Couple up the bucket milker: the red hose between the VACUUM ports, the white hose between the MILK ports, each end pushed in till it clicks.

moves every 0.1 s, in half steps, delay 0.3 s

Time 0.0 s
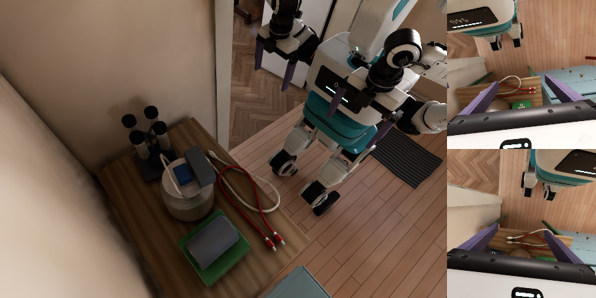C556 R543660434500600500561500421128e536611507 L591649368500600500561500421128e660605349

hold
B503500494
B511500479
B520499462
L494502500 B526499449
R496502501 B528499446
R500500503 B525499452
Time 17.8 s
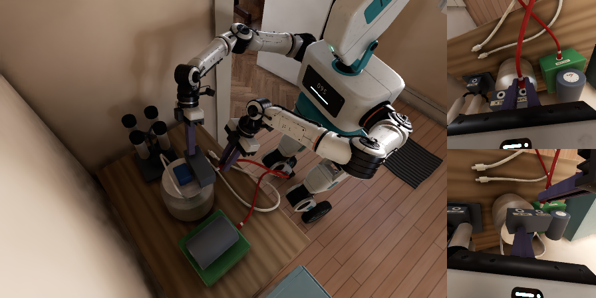C556 R472693374499588453549459423000e514643468 L500704368461590479547500412018e585635336

R500544500 L484502490
L477502488500500500500
L469502482498500501500
L463500479498500504500
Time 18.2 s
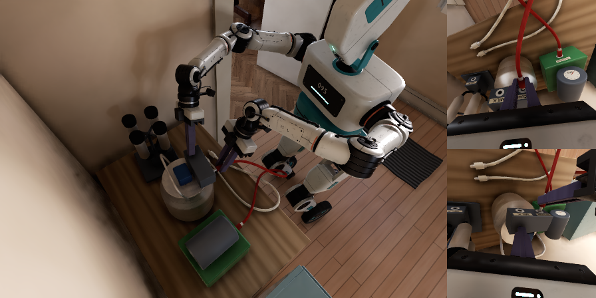C556 R472693374498587451549458423000e513644470 L498703367461589479547500412018e584636336

L462500478
L465500478
hold
hold
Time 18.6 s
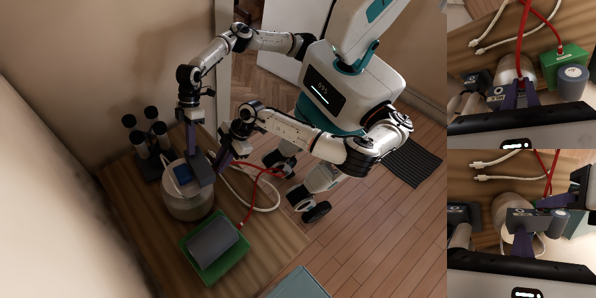C556 R472693374498587450549458424000e513644470 L495704365462590479547499412018e582638337

L475498490
hold
R501544504 L476498491
R501532504 L486498493
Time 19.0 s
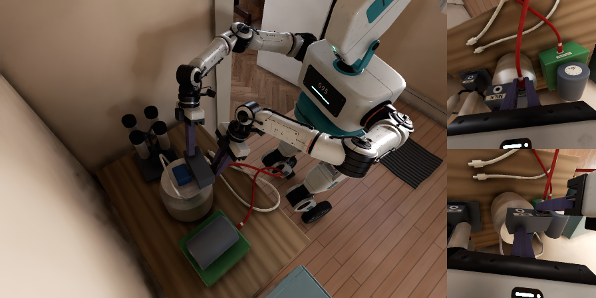C556 R472693374497587450549458424000e513644470 L493704364462590479547499411018e581639338

R501520504 L495500497500498506512
R501506504 L497500497
R501494504 L499498498
R500484506 L503492503e504488502
R501472504 L509480508500502500500e505482503
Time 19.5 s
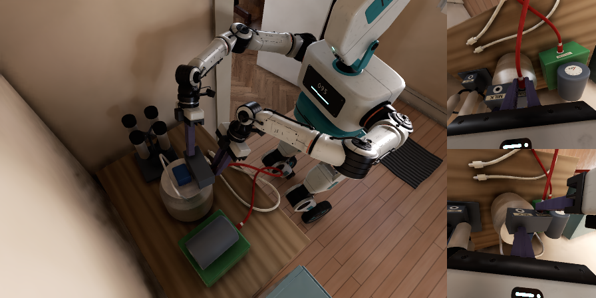C556 R472693374498587451548458423000e513644470 L493704364461590479547500412018e582639337

R501456504 L513468515500504500500
R501440504 L514462525499508498500
R500426503 L508472549499522496500
R500426503 L498492574499534493500
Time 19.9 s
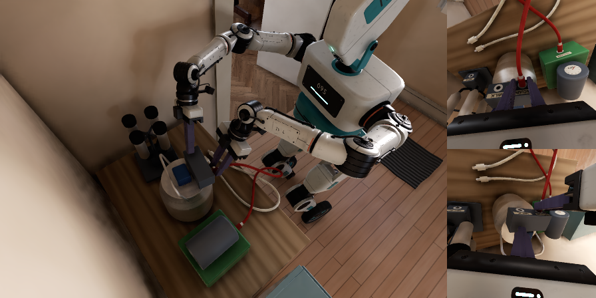C556 R472689375499588453549459423000e514642468 L494702364461589479547500412030e583636337

R501442502 L493520586498544489500
R500462500 L491540587499552487500e468522528
R499482498 L493560580499554487500
L495576571499554490500
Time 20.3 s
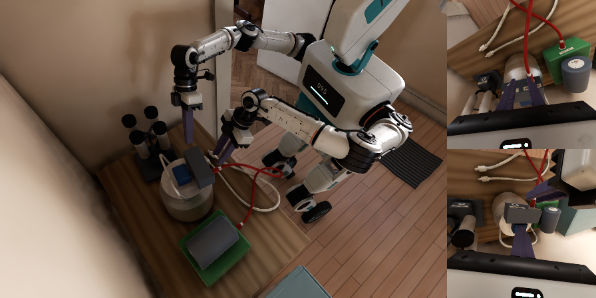C556 R472677376499588453549459423000e518637463 L495696372460590483536498407030e582634340

L493586562499554490500
L489590555498554489500
L488592553499556487500e467558532
L489590552501554489500
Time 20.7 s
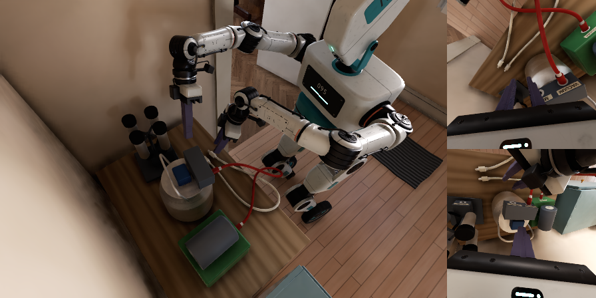C556 R472669375499588453549459423000e521636459 L494706390465594496498495400030e575642345

L488584547499552490500
L490578543498548491500
L492558533498536494500
L494536521500522497500
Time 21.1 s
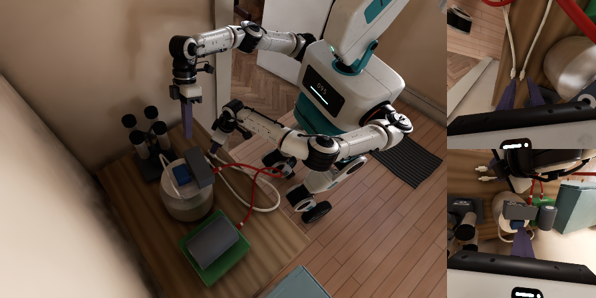C556 R472669376499588453549459423000e521635459 L492725402475596509458497409030e567655352

L497514508500510500500
L500504503
hold
hold
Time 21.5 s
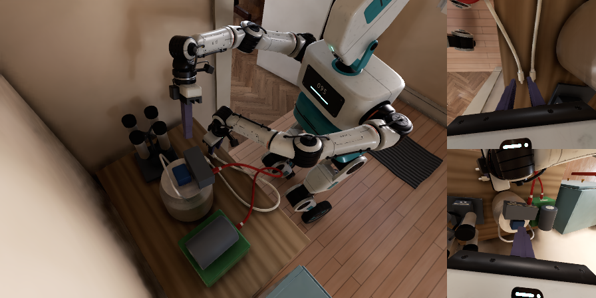C556 R472670376499588453549459423000e521635459 L490740411485598514432500427030e563666361

hold
L497508500
L497520503
L497536505
L495546507
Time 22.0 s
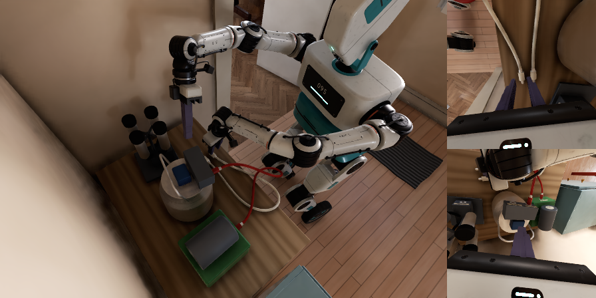C556 R472670375499588453549459423000e521635459 L490741412485598515430500429030e563666361

L495546507
L497538503
L498524501
L500514500e498500504
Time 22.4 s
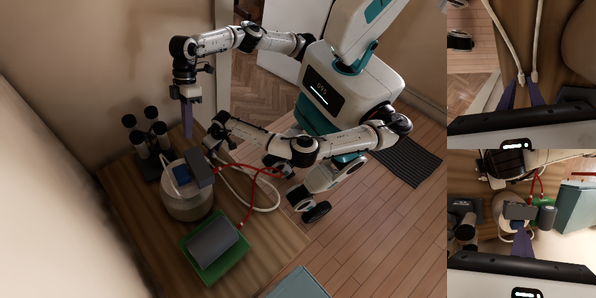C556 R472670376499588453549459423000e521635459 L489748413485598515430500428030e562670363

hold
hold
L501500502
L500500500500500500470
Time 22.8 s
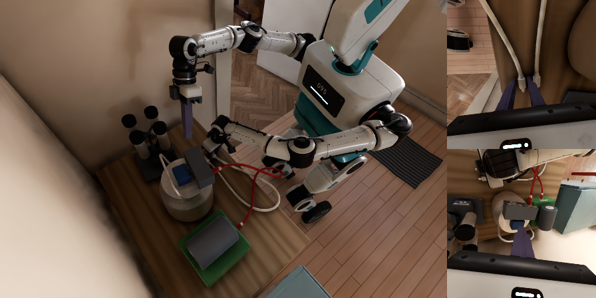C556 R472670375499588453549459423000e521635459 L489754413485598515430500428030e562673365

hold
hold
hold
hold
hold
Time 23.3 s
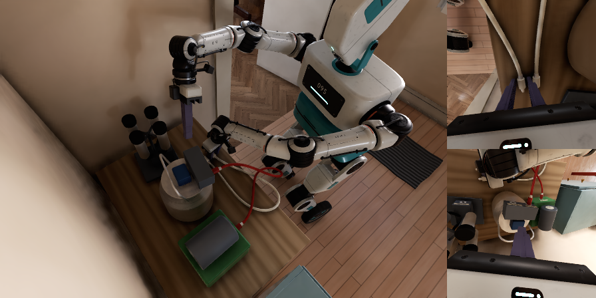C556 R472670376499588453549459423000e521635459 L489754413485598514430500428022e562673365

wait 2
R499512498500502500500 L500490500
R499528496 L500476500
R498550494500502500500 L502456499502496499500
R498566494500504500500 L503438497504492499500
R499570496e481518524 L508422491511478498500
